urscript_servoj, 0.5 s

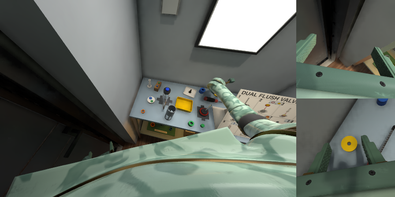R joints 16 39 -11 63 15 -74 -77, 428 -642 65, 19 -69 -70, -96 -26 -1, 60. L joints -43 19 -23 113 -52 -48 -83, 211 241 24, 76 20 -61, 25 -97 0, 110. Torso joints 497. Base. Camera 92 -15 671, 53 -11 -84, -21 -98 0
servoj([0.2770, 0.6831, -0.1876, 1.1005, 0.2704, -1.2947, -1.3369]) # right
rq_move(116) # right
servoj([-0.7508, 0.3274, -0.4086, 1.9733, -0.9016, -0.8370, -1.4485]) # left
rq_move(0) # left
set_torso([0.497])
set_base([0.000, 0.000, 0.0000])

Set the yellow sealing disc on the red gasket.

servoj([0.3640, 0.6606, -0.2456, 0.8860, 0.2149, -1.1343, -1.3566]) # right
set_base([0.000, 0.000, 0.0005])
